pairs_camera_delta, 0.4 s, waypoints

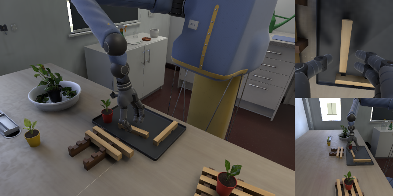R -63 116 909, 18 89 43, 47 -46 75, 51, tips 0 -37 176, 15 36 178, -15 36 178. Camera 626, 4 -86 -51

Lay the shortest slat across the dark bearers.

position x=+0 y=+24 z=+16 rotation rx=-0.3 ry=+0.1 rz=-0.2 grip=-15 thumb thumb_x=+0 thumb_y=+9 thumb_z=+1 index index_x=+0 index_y=-9 index_z=+0 middle middle_x=+0 middle_y=-8 middle_z=+0
